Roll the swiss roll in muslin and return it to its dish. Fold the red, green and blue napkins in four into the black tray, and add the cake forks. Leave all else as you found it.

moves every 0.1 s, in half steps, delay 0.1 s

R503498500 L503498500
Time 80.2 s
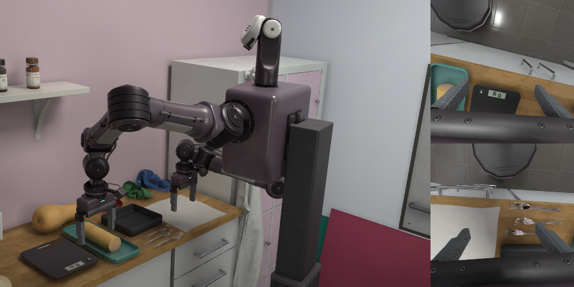C516 R477685657500600500448500415110e564657656 L418672565500600500448500415110e451563512

B502497494
R503500500 B506490479
B511481463
B514476454
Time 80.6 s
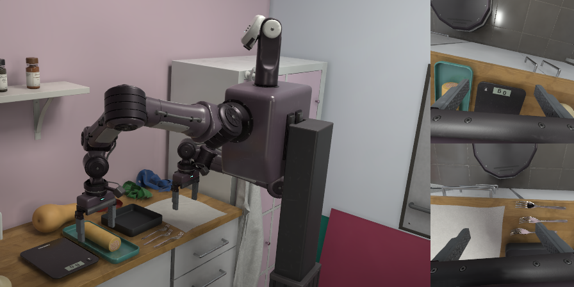C516 R480685662500600501444501417110e565657657 L417672572500600501444501417110e449562516

B514478457
B509485470
hold
hold
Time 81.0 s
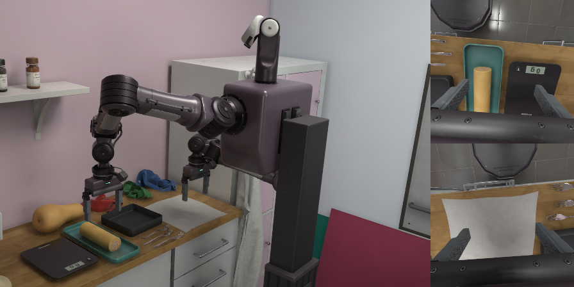C516 R488686684500600499435499424110e573657665 L415672601500600499435499424110e440562540

hold
hold
hold
hold
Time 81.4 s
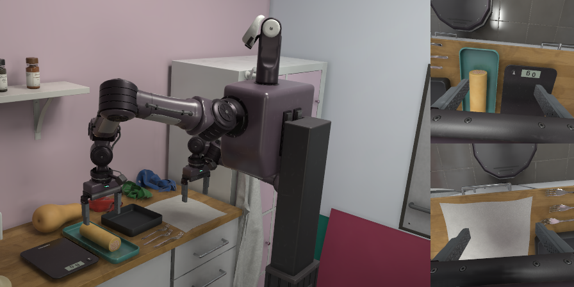C516 R487685678500600501436501423110e573657665 L415672595500600501436501423110e440563539

hold
hold
hold
hold
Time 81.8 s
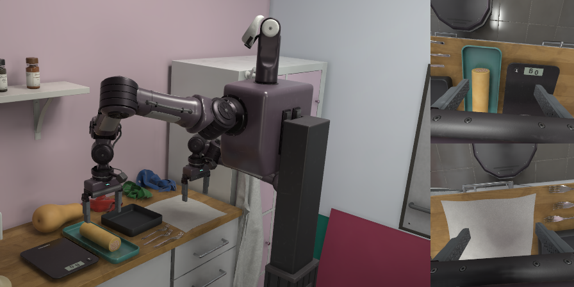C516 R488685681500600500436500423110e573657665 L415672598500600500435500424110e440562540

hold
L501498504
L500496507501502502500
L497496507505502504500
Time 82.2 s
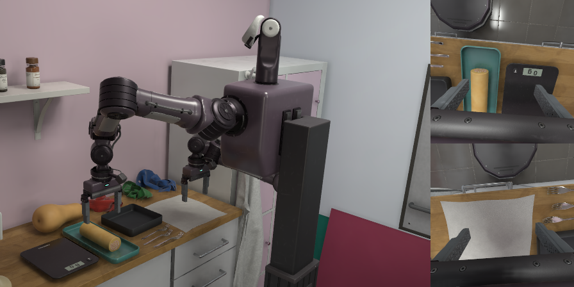C516 R487685680500600500436500423110e573657665 L415672598500600500435500424110e440562540

L495496506508502504500e506518484
L493496507509502506500e508522477
L490496510510502508500e510528473
L486494515511504509500e512532472
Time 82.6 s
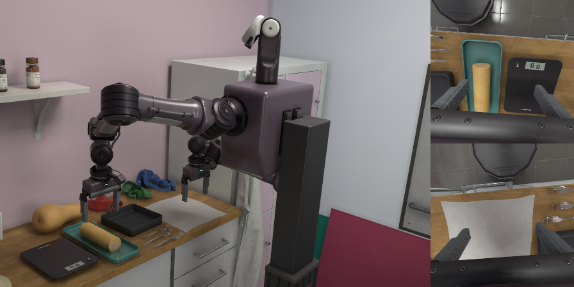C516 R487685680500600500436500423110e573657665 L413672599496600506434502425110e441566536

L483492517514504512500
L481492518515504514500
L479490519516504513500
L477488519518504515500
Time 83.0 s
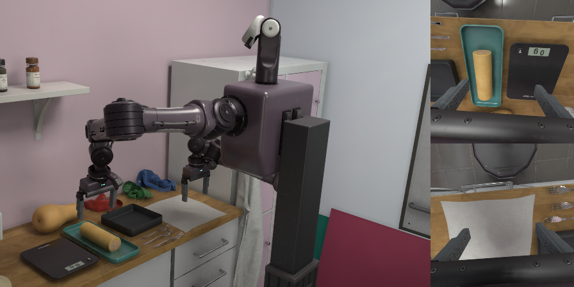C516 R487685680500600500436500423110e573657665 L408671603488598517431504427110e445574529

L474486518517502517500
L475486517515502519500e528564478
L473484517514500520500e531566481
L473484517515500521500e537574484
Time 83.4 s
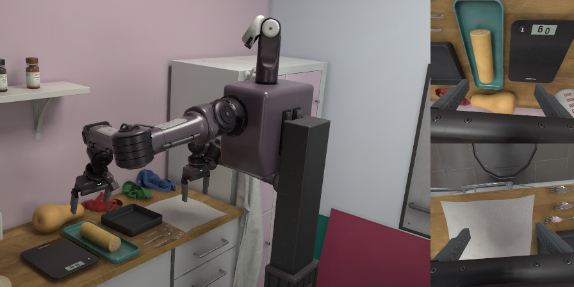C516 R487685680500600500436500423110e573657665 L402668607476593529429504429110e452589523

L474482518515500521500e539580492
L475484513514498520500e540584501
L476484512511496519500e541588510
L478486511510494518500e543590519
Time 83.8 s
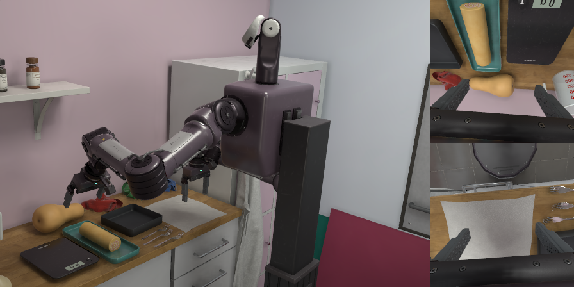C516 R487685680500600500436500423110e573657665 L394664611461583539430500428110e463612522

L481486511510494518500e544588528
L485492510506494515500e544586535
L490494510505492514500e543584548
L492496510505492511500e545580554
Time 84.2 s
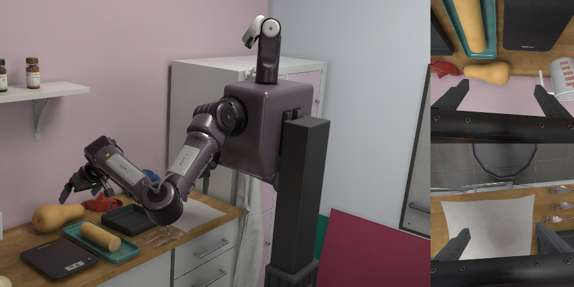C516 R487685680500600500436500423110e573657665 L390662613449576541434497425110e473631530

L498498511504494509500e544572562
L501500512502494506500e543566568
L505504514501494504500e539558573
L510506518e537552574
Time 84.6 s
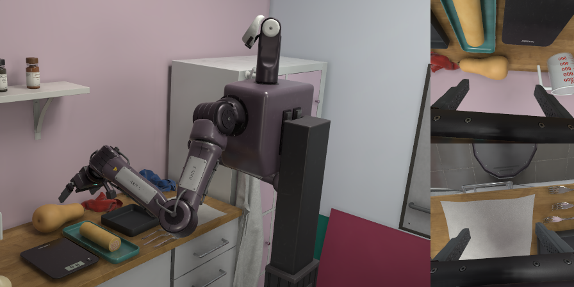C516 R487685680500600500436500423110e573657665 L389663615444573540437495422110e480643540

L513506518501496502500e536544575
L515506521500496500500e534536576
L518506522500498497500e531528576
L520506525499500496500e527522574
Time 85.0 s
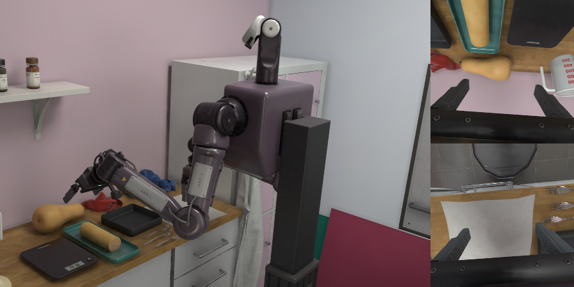C516 R487685680500600500436500423110e573657665 L392665620443572539439495421110e489653557

L523508526499502496500e527516569
L522508524499502496500e525512563
L522506524499502496500e522508556
L522504524499502496500e518504551
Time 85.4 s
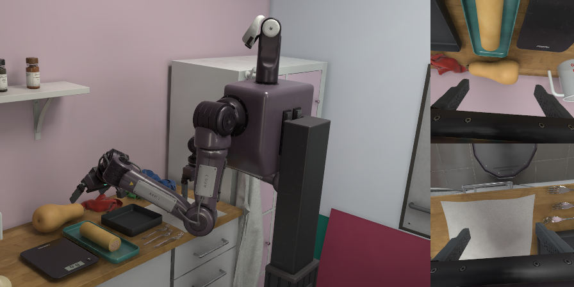C516 R487685680500600500436500423110e573657665 L396667625446575540438497422110e495656572

L519502521499502496500e517502545
L517502517500502497500e514498537
L515500514500502497500e510498528
L512500511500502497500e503498522
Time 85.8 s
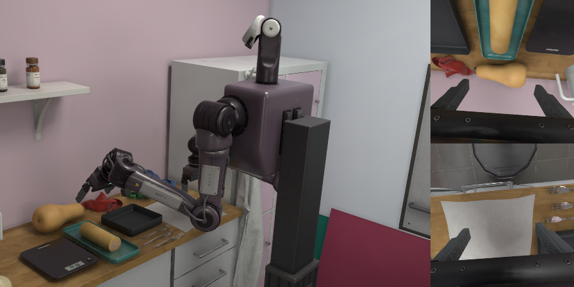C516 R487685680500600500436500423110e573657665 L399668630450576541436499423110e499657582

L510500508e500498514
Le500500507
hold
hold
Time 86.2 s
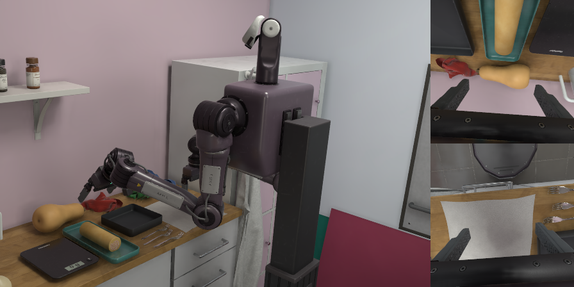C516 R487685680500600500436500423110e573657665 L401668631451577541436500423110e500657586

hold
hold
L504496499
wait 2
L504504499499502498492
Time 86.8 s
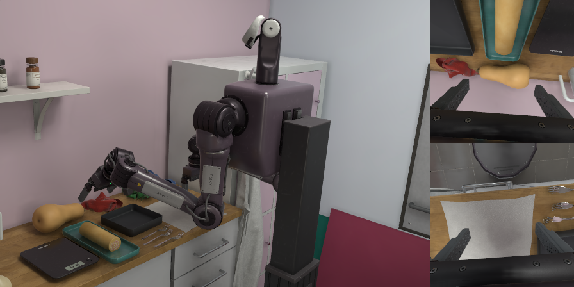C516 R487685680500600500436500423110e573657665 L401668631451577541436500423110e501657586

L504512499498502497484
L504524499495500493500
L503532498491498491476
L505540497490500490500
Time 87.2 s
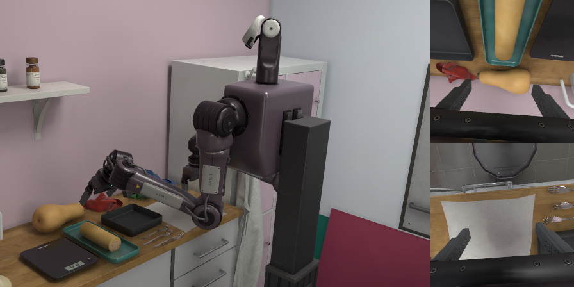C516 R487685680500600500436500423110e573657665 L401672631454580539435500424094e500657586

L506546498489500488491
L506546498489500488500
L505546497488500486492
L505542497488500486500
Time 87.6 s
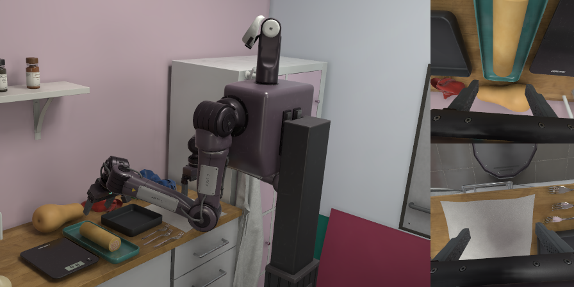C516 R487685680500600500436500423110e573657665 L402683630462586532436500424071e498657582

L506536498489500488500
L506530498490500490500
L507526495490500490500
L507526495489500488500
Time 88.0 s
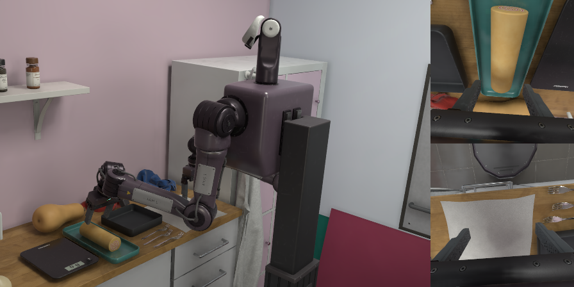C516 R487685680500600500436500423110e573657665 L402691630470592525436500424070e494657582

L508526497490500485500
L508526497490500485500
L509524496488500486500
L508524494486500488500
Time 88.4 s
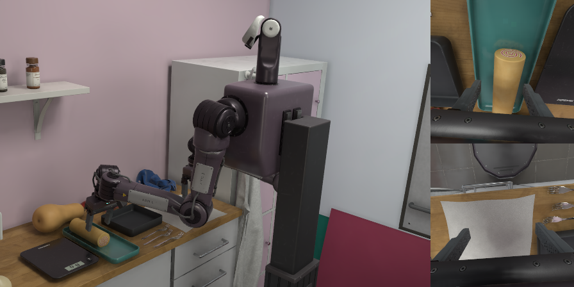C516 R487685680500600500436500423110e573657665 L403697629480597517435501424070e491656587

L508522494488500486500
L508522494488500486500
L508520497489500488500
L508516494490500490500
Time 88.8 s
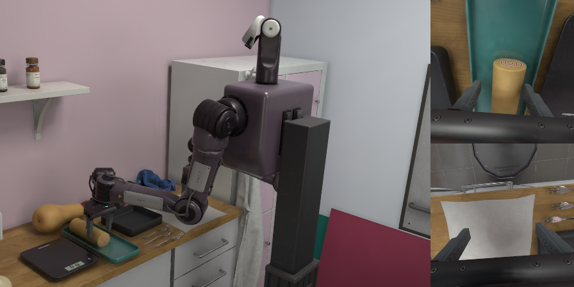C516 R487685680500600500436500423110e573657665 L405703628491599508436500424070e487655589

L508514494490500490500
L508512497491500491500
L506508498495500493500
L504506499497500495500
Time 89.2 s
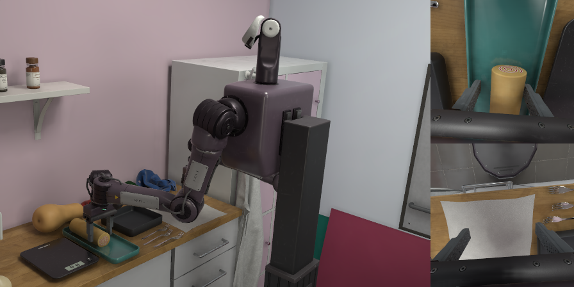C516 R487685680500600500436500423110e573657665 L406706627498600501435500424070e484654590

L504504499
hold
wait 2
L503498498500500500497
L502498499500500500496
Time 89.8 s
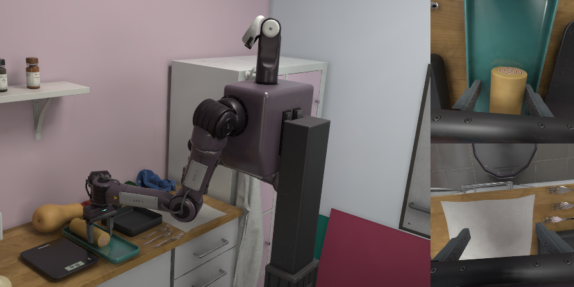C516 R487685680500600500436500423110e573657665 L406707627500600500435500424070e483654591

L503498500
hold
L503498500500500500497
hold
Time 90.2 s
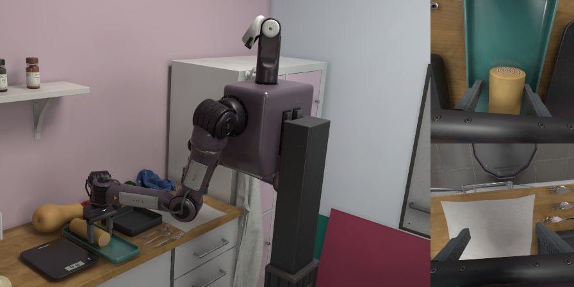C516 R487685680500600500436500423110e573657665 L406707627500600500435500424066e483654591

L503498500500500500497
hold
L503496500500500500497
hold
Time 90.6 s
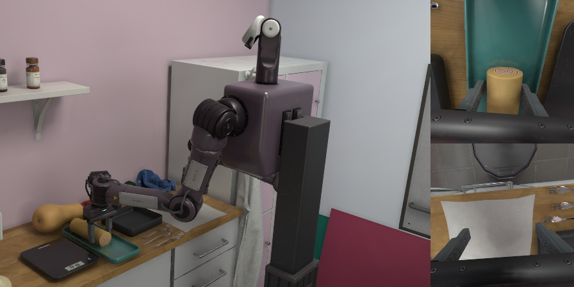C516 R487685680500600500436500423110e573657665 L406707627500600500435500424057e483654591

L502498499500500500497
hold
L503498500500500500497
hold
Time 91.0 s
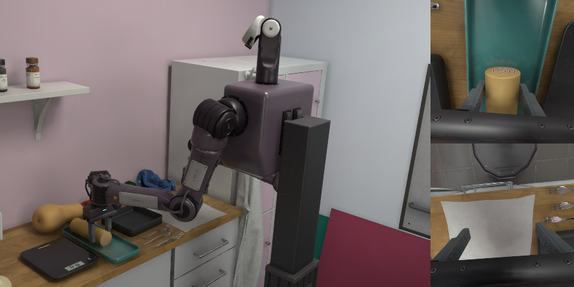C516 R488685680500600500436500423110e573657665 L406707627500600500435500424055e483654591

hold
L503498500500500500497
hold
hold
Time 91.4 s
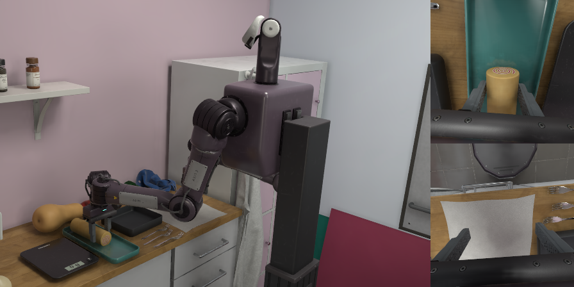C516 R487685680500600500436500423110e573657665 L406707627501600500435500424050e483654591

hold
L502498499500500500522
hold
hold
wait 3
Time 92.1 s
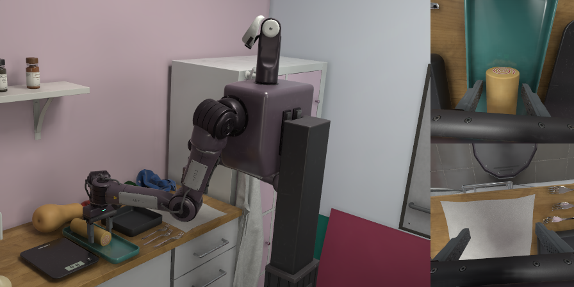C516 R487685680500600500436500423110e573657665 L406707627501600500435501424071e482654591

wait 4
L500498503
L495498506500498503500
L486498512500496503500
L481498515500496500500
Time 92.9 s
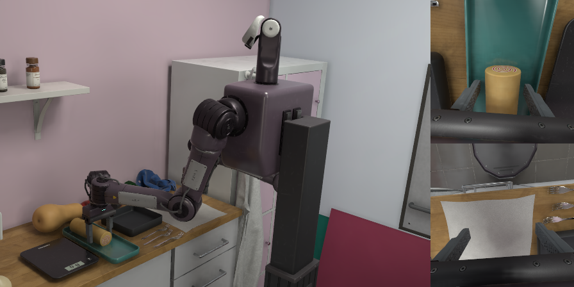C516 R487685680500600500436500423110e573657665 L405707628500600500436500423072e482654591

L477498519500496500500
L476498522500496500500
L478498518500496500500
L481496518500496500500
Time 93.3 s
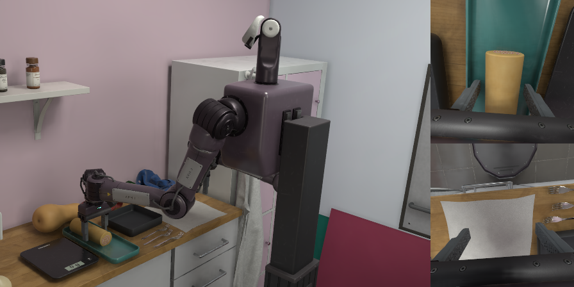C516 R487685680500600500436500423110e573657665 L400707631500600500438500421072e475652591

L488496514
L491498509501498502500
hold
hold
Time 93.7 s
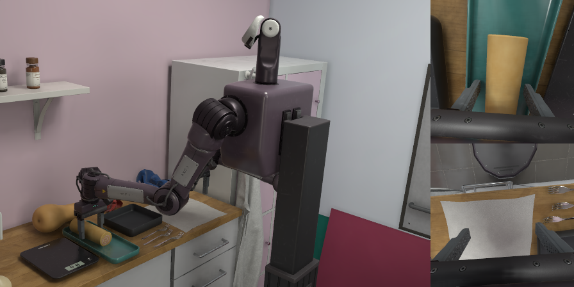C516 R487685680500600500436500423110e573657665 L396707634500600500440500420072e471650592

hold
L503496500500500500497
hold
L503498500
L503498500500500500496
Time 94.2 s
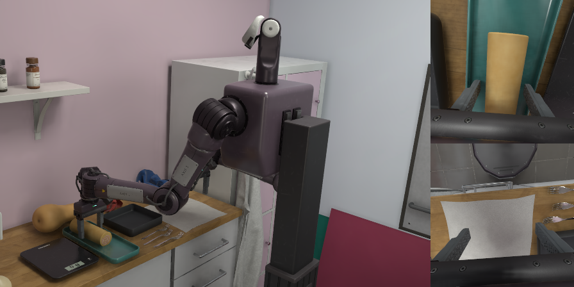C516 R487685680500600500436500423110e573657665 L396707635500600500440500420072e471650592

hold
L502498499500500500497
hold
L504498499500500500497
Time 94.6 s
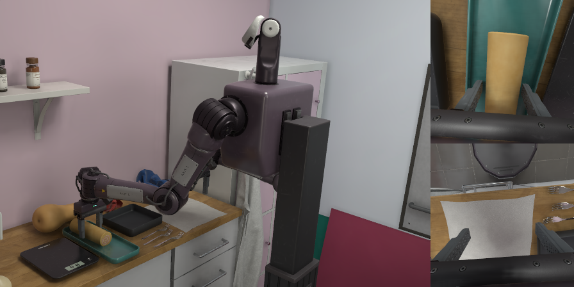C516 R487685680500600500436500423110e573657665 L396707635500600500440500420065e471649592

hold
L503498500500500500497
hold
L503496500500500500497
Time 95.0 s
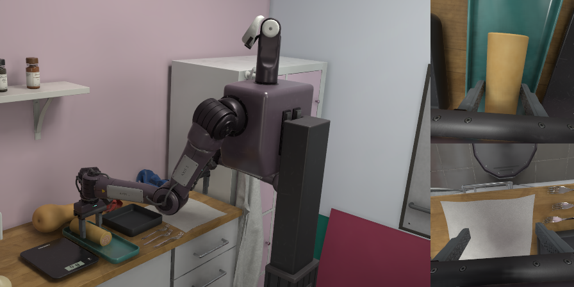C516 R487685680500600500436500423110e573657665 L396707635500600500440500420059e471650592

hold
hold
L503498500501500502497
hold
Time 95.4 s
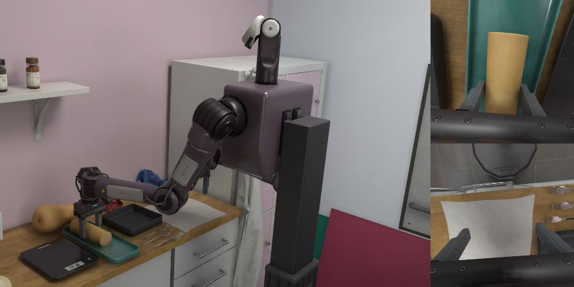C516 R487685680500600500436500423110e573657665 L396707635501600500440500420056e471649593

L504498499500500500497
hold
hold
L503498500500500500497
